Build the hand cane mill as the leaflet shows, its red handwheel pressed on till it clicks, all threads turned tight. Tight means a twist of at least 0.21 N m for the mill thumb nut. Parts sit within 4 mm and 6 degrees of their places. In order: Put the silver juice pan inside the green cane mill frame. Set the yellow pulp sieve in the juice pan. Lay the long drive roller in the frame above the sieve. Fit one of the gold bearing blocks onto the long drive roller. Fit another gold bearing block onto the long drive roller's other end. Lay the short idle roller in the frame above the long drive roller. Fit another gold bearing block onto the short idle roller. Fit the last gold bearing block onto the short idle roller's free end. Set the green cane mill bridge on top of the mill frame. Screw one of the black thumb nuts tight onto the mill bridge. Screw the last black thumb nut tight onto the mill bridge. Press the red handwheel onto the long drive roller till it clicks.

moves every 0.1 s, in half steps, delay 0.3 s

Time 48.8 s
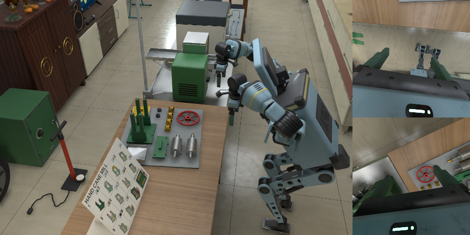C539 R561773680500600499464499407110e616748725 L565768582500600500535500594110e614734526

hold
R500496500 L500496500
R501484498e493502500 L501486498e485500490
R503470499e488496499 L503472499e478492486
R501462498e491484496 L501462498e481480489
R500452500e494476491 L500452500e484472494
R500446500502500501500e496468488 L500446500e489466498
R500450500e501462491 L502452501e494462498
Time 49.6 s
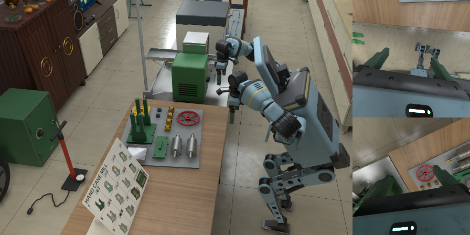C539 R561769680500600499464499407110e615748725 L565764582500600500535500594110e612733525

R500456500e504458493 L500456500500500500500e497462498
R500458500e506456494 L500456500e497462498
R500454500e507454493 L500454500e498460499
R500456500e506456494 L500456500e498460499
R500456500e506456494 L500456500e500460500
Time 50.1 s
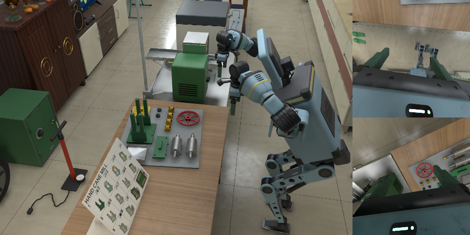C539 R561755680499600500464500407110e614739722 L565750582500600500535500594110e609724524

R500456500e507456493 L500456500e500460500
R500454500e507456493 L500456500e500460500
R500458500e506458494 L500456500e500460500
R500462500e504460493 L499460502e498460499
R497464501e505462496 L499464502e498460499
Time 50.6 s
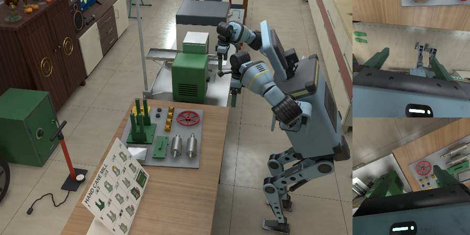C539 R561743680499600500464500407110e616726720 L565738582500600500535500594110e608713524

R497476501e504466501 L497476501e498464496
R497490501498500499500e502480501 L497488501e495480497
L497500501
R499502502
hold
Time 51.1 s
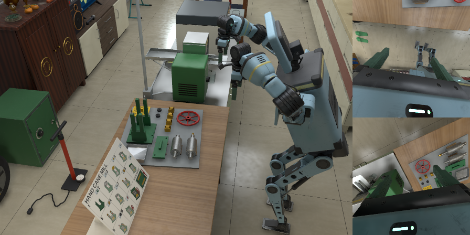C539 R561734680499600500464500407110e617716719 L565729582500600500535500594110e608702524

hold
hold
B501500502
B502500507
B504500516
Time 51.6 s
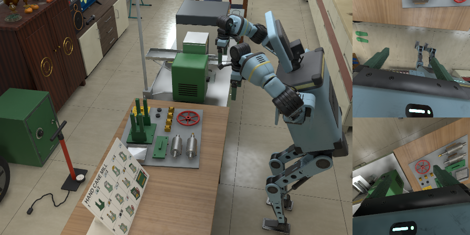C539 R561734680500600499464499407110e617715719 L565729582500600500535500594110e607702524

B507501525
B510501533
B512501540
B513502547
B515502554
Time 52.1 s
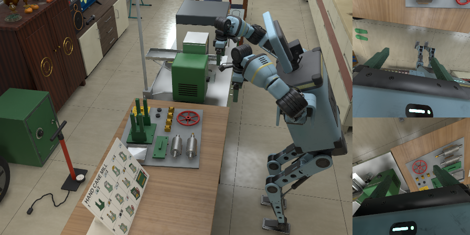C539 R556734674500600499470499405110e612715717 L566729577500600500529500596110e610702521

B518502561
B519502566
B520503571
B521503575
B522503578
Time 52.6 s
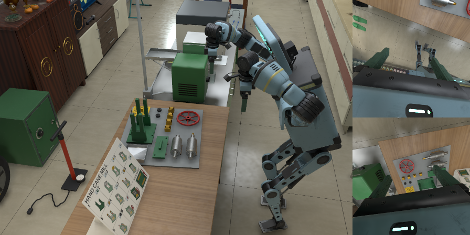C539 R541734651500600499489499401110e589715705 L570729557500600500510500599110e624702512

B523503582
B524504582
B524504584
B524504583
R501500498 B523503582
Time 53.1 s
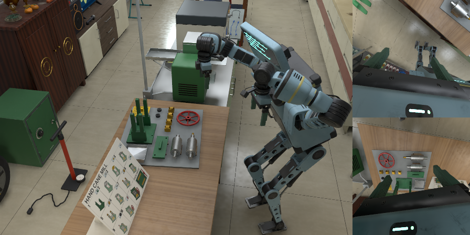C539 R529734613500600499518499402110e560715679 L583729532500600500481500598110e647702504

B523503581
B522503577
B521503574
B520503569
B519502565
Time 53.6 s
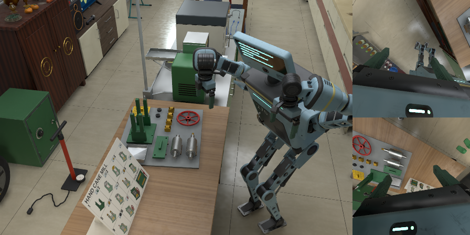C539 R528734571501600499547499412110e538715643 L605729510500600500452500588110e674702503

B517502559
B515502552
B513502545
B511501539
B508501531
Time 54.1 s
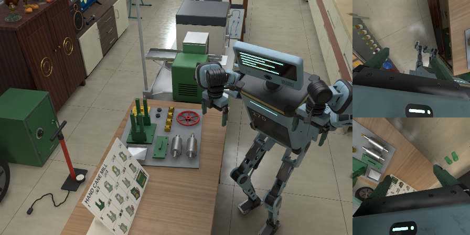C539 R537734538501600500567499426110e528715609 L626729497500600500432500573110e696702508

B506500522
B504500513
hold
hold
hold
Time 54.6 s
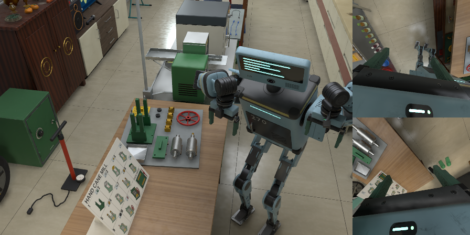C539 R544734523501600500576499434110e527715590 L637729493500600500424500565110e707702513

hold
hold
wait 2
R503500499498500499500
R505500496498502496500
R509500494496504492500
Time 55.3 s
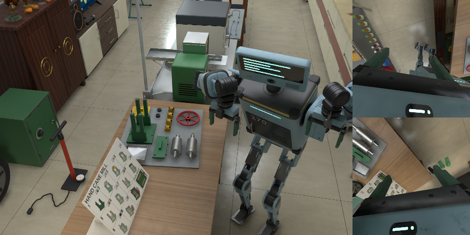C539 R544734522501600499576499435110e527715589 L637729493500600500424500565110e707702513

R513502492492504490500e493498507
R517502489492506487500e492496509
R521498487491508484500e492498512
R526496486489510481500e488502511
R529496486488512475500e484502513
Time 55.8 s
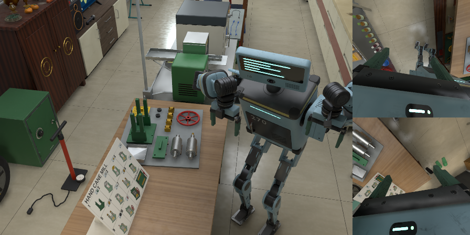C539 R546734521506600496574493433110e526715590 L638729493500600500424500565110e707702513

R533490483488514471500e484502516
R536486486488516468500e483498518
R540482483488520463500e482500519
R542476485491522460500e482502517
R542470485491524456500e479502520
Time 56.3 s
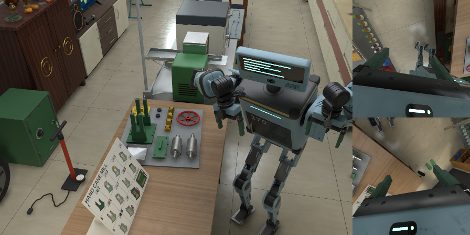C539 R553733517524596485563472428110e523715593 L638729493500600500424500565110e707702513

R542460485493526452500e479502524
R539454485497528447500e479504524
R536446486497528443500e477504523
R529440486501530438500e476504529
R519430486506534434500e476504529
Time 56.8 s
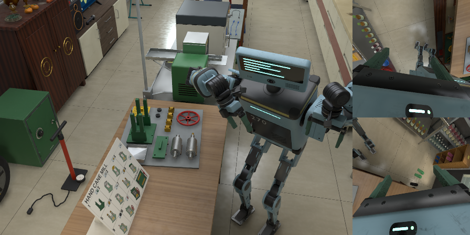C539 R564726513553579469531447421110e518715598 L638729493500600500424500565110e707702513

R509426487511534430500e476506529
R497424486513534427500e476508532
R482424483517534425500e478508533
R468424483520536420500e477508535
R452426482522536416500e476510537
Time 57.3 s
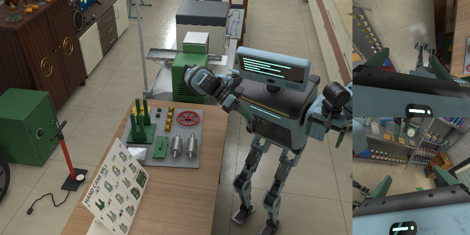C539 R571708509577540451474449418110e512716606 L638729493500600500424500565110e707702513

R435436483525536416500e477510538
R418450482526534414500e479510539
R406462483528534411500
R395478485531534410500
R387498489531534410500
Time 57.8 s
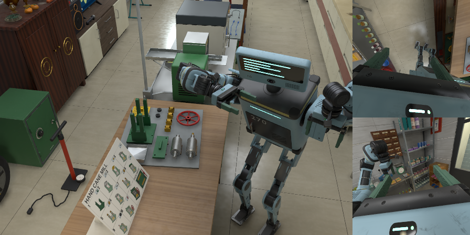C539 R561689505570495429429504430110e506718615 L638729493500600500424500565110e707702513

R382518496530536412500
R379538501533536411500
R383554509532536413500e487510537
R388572516531538415500e486516536
R394592525531538417500
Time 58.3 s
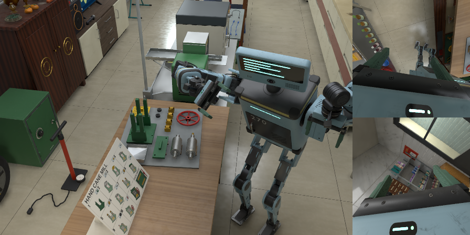C539 R532686502529476407447577464110e501721625 L638729493500600500424500565110e707702513

R405598535531538422500
R418610544531538425500
R432616555532540427500e494508534
R442616565532540435500
R452610571531540443500
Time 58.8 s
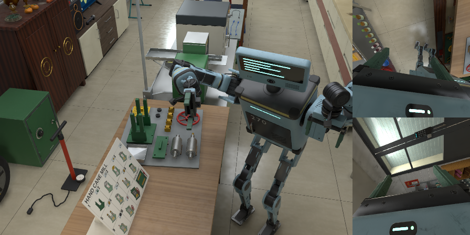C539 R503706507484500401515599498110e497725635 L637729493500600500424500565110e707702513

R459606576529540450500
R467594579527538456500
R474588581526536462500
R480580580527534467500
R485572579524530471500
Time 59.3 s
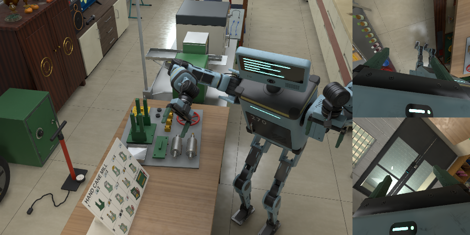C539 R488737525462542418569572505110e495729645 L638729493500600500424500565110e707702513

R493562575522528474500
R497556570522526478500
R502546562519522482500
R504540555517520482500
R503534550514518486500
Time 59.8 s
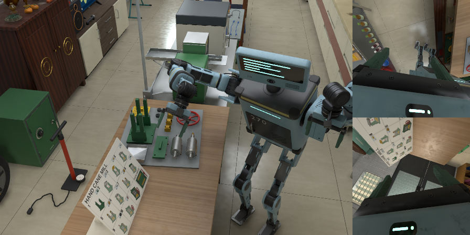C539 R483758547458571443588548494110e494733653 L638729493500600500424500565110e707702513

R503528543513514487500
R504520534511510491500
R503514524509508494500
R503508514505506496500
R500504507
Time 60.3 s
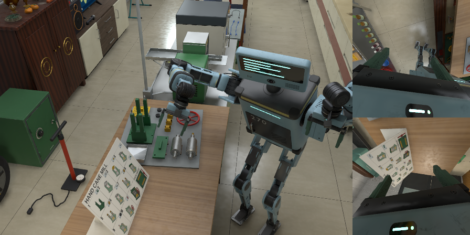C539 R484768561461584462592535485110e494736658 L638729493500600500424500565110e707702513

R501500503
R500500500
hold
hold
R484528513505500496460
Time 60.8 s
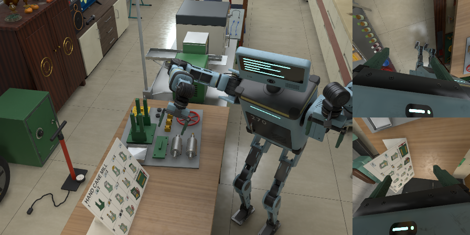C539 R484770565463587467593533482110e494736659 L638729493500600500424500565110e707702513

R466556530509500489460
R452578540512500486460
R446590545514500486460
R443596549516500484460
R443594549516500484460
R443594549516500484500e500520507
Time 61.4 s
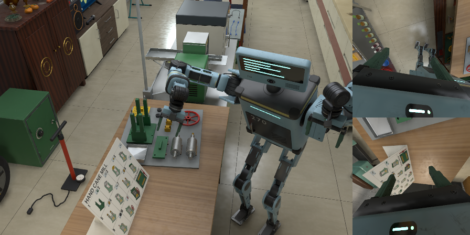C539 R478780570468590472595528484081e494741662 L638729493500600500424500565110e707702513

R443592546516500484500e497518501
R443590546516500484500e497522491
R443592549516500484500e494526484
R443592549516500484500e494522479
R446590548514500486500
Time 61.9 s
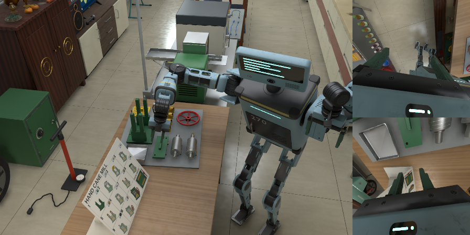C539 R462806583483597485598515487034e493749665 L638729493500600500424500565110e707702513

R453576541512500486500
R466556530509500489500
R481530514
R494510506
hold
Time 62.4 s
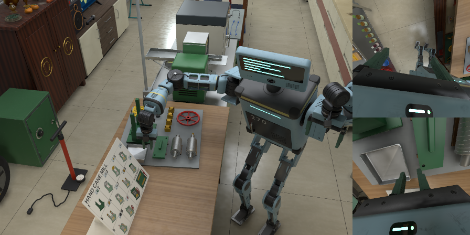C539 R448830595498600498599502488030e491756658 L637729493500600500424500565110e707702513

hold
hold
hold
R498516499500502500488
R498534499498502499500
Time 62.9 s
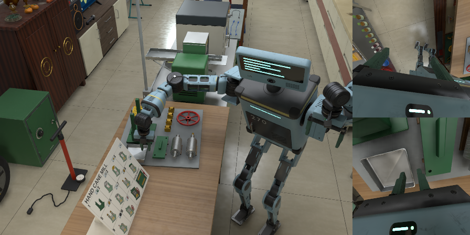C539 R445833597500600500599500489030e491758656 L638729493500600500424500565110e707701513

R500540500
R500534500
R500520500
hold
hold
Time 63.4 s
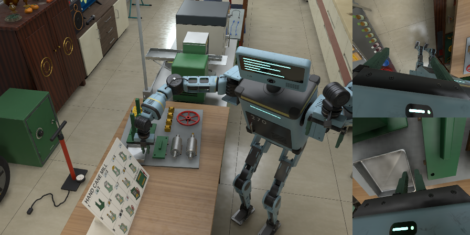C539 R445840597500600500599500488018e491760655 L637729493500600500424500565110e707702513

R500500500500500500482
hold
hold
hold
hold
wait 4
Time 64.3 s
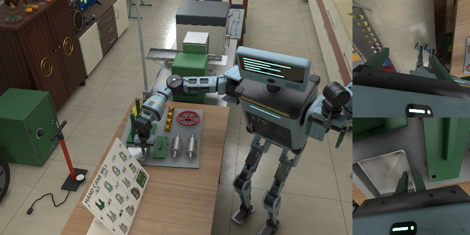C539 R445842597500600499599500488015e491761654 L638729493500600500424500565110e707701513

hold
R500468500
R506438499e502470516
R531426494
R563440492
R589462490
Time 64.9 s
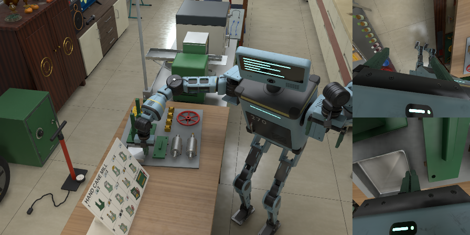C539 R445840597501600500599499488002e491761655 L637729493500600500424500565110e707702513

R605480491
R606492506
R599496528
R573500563
R544502592
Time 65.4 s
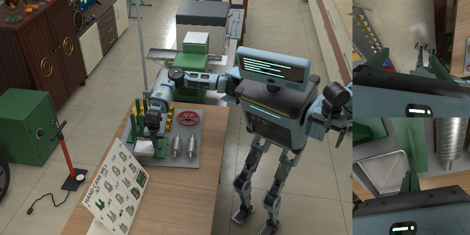C539 R463827595500600500599500488002e493755665 L638729493500600500424500565110e707702513

R521504608
R511504613
R504504613
R501504609502500501500e571528581
R501504592e563526564
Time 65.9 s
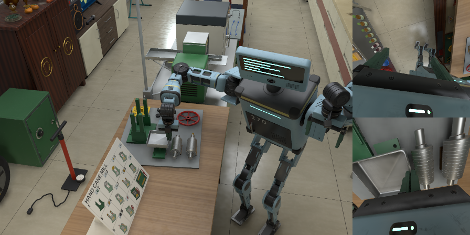C539 R480827613500600499599500488002e502759687 L637729493500600500424500565110e707702513

R500504568e548518544
R500500536e526506522
Re508506506
hold
hold
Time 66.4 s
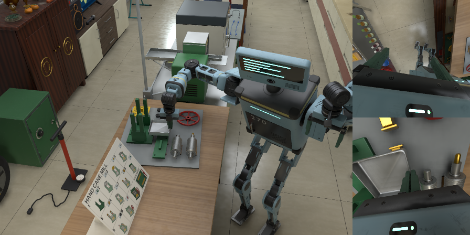C539 R480828639500600499599500488002e518764706 L638729494500600500424500565110e707702514

hold
hold
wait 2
R475502505
R450506510
R433510510
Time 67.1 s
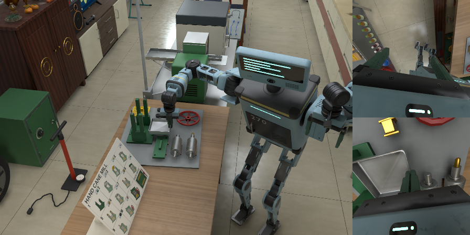C539 R481828641500600500599500488002e520765707 L637729493500600500424500565110e707702513

R426512510
R424514509
R426516510
R427518509
R433522506
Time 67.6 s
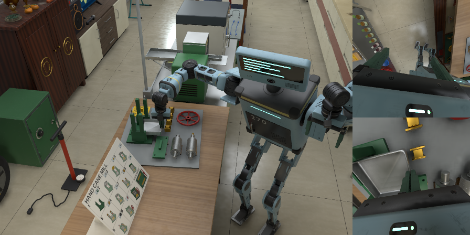C539 R466831643501600500599499488002e515763703 L637729493500600500424500565110e707702513

R459528504
R485530504
R499520502
hold
hold
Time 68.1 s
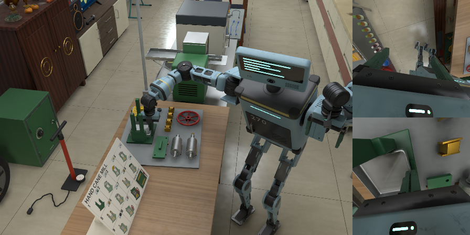C539 R450837645500600500599500488002e507761694 L637729493500600500424500565110e707702513

hold
R500502500500500500512
hold
hold
hold
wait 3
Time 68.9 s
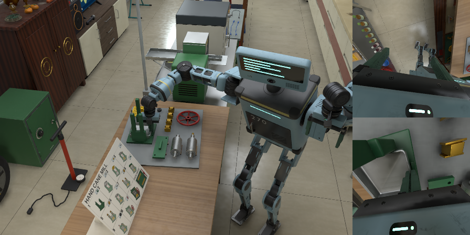C539 R450838645500600500599500488005e506761693 L638729493500600500424500565110e707702513

hold
R509468501
R524440504502498501500
R550440519502492504500e544514549
R569460541504482505520e564526567
R550484577508460513500
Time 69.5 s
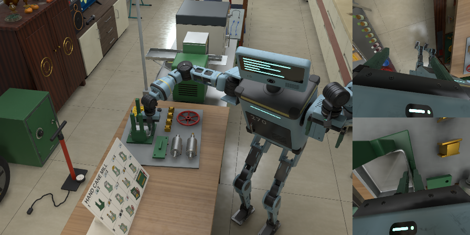C539 R452834645500600500599500488014e507761694 L637729493500600500424500565110e707702513

R514504608514440519500
R495514622515432520500
R489514620516430523500e590518553
R483512616518430524500e587514546
R474512610519430522500e572504533
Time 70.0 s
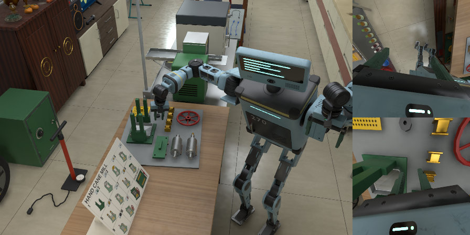C539 R462828664487599505597512523034e524766711 L638729493500600500424500565110e707702513

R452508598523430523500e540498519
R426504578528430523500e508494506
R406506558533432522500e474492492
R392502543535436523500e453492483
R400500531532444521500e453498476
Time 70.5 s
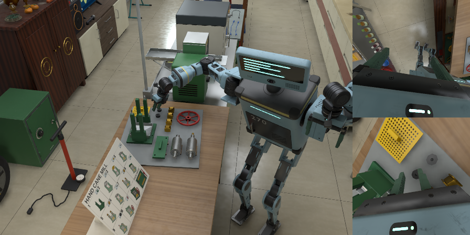C539 R453831693462592506559520578034e543768721 L638729493500600500424500565110e707702513

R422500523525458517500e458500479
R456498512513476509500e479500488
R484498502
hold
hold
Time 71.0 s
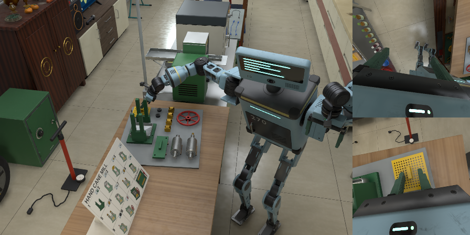C539 R430832703443582506513502599034e534767717 L637729493500600500424500565110e707702513

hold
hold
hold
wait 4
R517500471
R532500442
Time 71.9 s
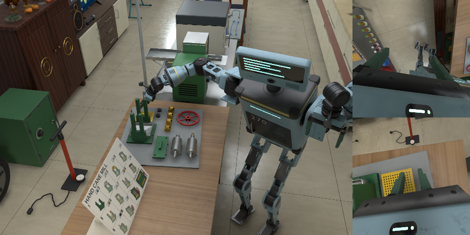C539 R429831703443582505511501599034e533767716 L638729493500600500424500565110e707702513

R538500432e513500506
R534500441e511506505
R521500466
R506500487
hold
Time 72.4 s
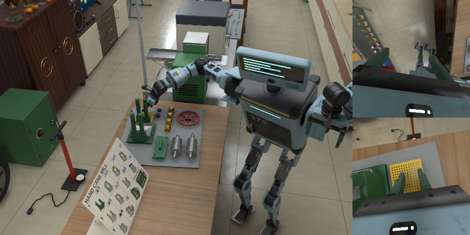C539 R435832692443582506511501599034e535766717 L638729493500600500424500565110e707702513

hold
hold
R497518498500500500490
R494538494499500502500
R494544494
R498538496
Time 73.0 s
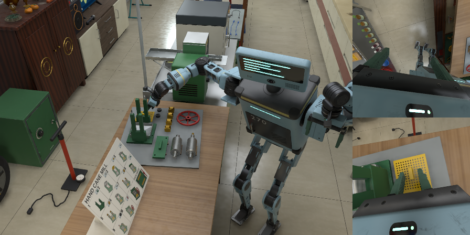C539 R437832689443582506511501599034e536767718 L638729493500600500424500565110e707702513

R501522498
hold
R500500500
R500500500500498500484
hold
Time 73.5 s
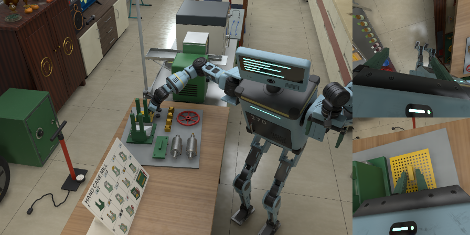C539 R436841688442582505512502599024e533767716 L637729493500600500424500565110e707702513

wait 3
R500500500500500500497
R500500500500500500497
R500500500500500500497
R500500500498500499497
R500500500498500499497e504508501
R500500500500500500497e500506500
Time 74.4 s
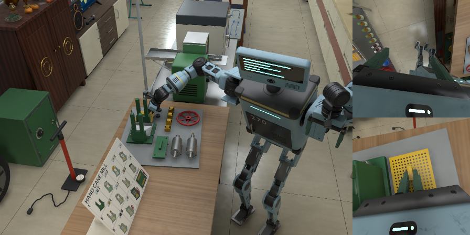C539 R436841688442582505511502599011e533767716 L638729493500600500424500565110e707702513

R500502500500500500497e500500500
R500502500500500500497e500502500
R500500500500500500504
R500500500500500500500
R500496500
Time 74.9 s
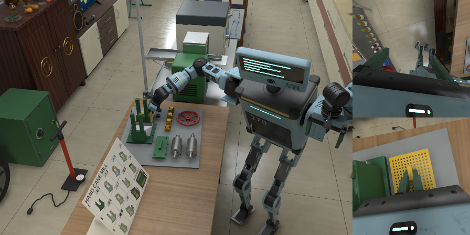C539 R436841688443582505511502599011e533767716 L638729493500600500424500565110e707702513

R500470500
R503442499e517492511
R527430496e536496522
R554434495e554496524
R582456492e568496528
R600480487e576498527
